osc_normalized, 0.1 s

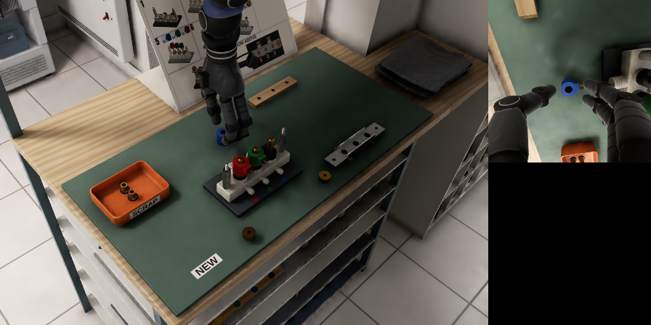R 850 -60 56, -5 0 -100, -96 28 4, 49, tips 0 -36 177, 15 35 178, -15 35 179. Base. Camera 297 534 785, 44 -54 -72, -75 -66 4

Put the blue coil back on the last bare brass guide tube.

[0.000, 0.000, -0.033, 0.000, 0.000, 0.000, 0.36, 0.000, 0.000, 0.000, 0.000, 0.000, 0.000, 0.000, 0.000, 0.000, 0.000, 0.000, 0.000]
